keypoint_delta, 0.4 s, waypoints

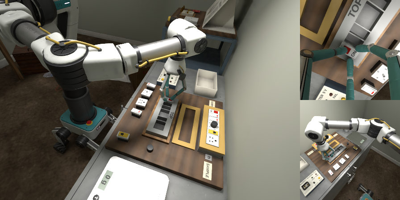R 119 481 535, 0 100 0, -95 0 32, 23, tips 0 -13 199, 17 10 201, -17 10 201. Camera 560, 4 69 73, 100 -6 0

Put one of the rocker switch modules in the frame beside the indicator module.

R466483556518499494479499508t500485500i507504498m494503498
